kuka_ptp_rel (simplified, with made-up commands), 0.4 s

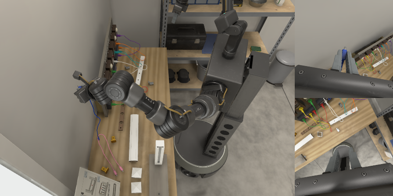R joints 165 18 -114 106 -73 56 -7, 394 -150 1349, 21 0 -98, 0 -100 0, 26. L joints 147 56 -114 64 -71 28 -92, 616 517 1385, 75 -29 -60, -36 -93 0, 12. Torso joints 734. Base. Camera 156 951 2101, 21 -55 -81, -94 -35 0

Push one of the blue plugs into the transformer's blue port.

R: PTP_REL {A1 -0.06, A2 -0.20, A3 -0.04, A4 -0.20, A5 0.00, A6 0.03, A7 -0.06}
L: PTP_REL {A1 2.63, A2 -6.55, A3 -2.12, A4 -10.35, A5 -2.99, A6 1.33, A7 -1.00}
L: GRIP(0.3)
